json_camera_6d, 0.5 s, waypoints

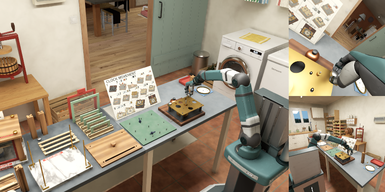R 337 -14 2068, -3 86 50, -43 -47 78, 18, tips 16 30 124, 21 63 125, 4 63 125. Base. Camera 1186, 3 -85 -53
{"arm": {"position": [0.337, -0.014, 2.068], "rotation": [-0.904, 0.192, -0.381, -0.426, -0.466, 0.776], "gripper": 0.018, "thumb": [0.016, 0.030, 0.124], "index": [0.021, 0.063, 0.125], "middle": [0.004, 0.063, 0.125]}, "base": [0.000, 0.000, 0.000]}

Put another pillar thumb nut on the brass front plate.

{"arm": {"position": [0.337, -0.010, 2.071], "rotation": [-0.905, 0.194, -0.378, -0.424, -0.467, 0.776], "gripper": 0.023, "thumb": [0.016, 0.026, 0.124], "index": [0.021, 0.067, 0.125], "middle": [0.004, 0.066, 0.125]}, "base": [0.000, 0.000, 0.000]}
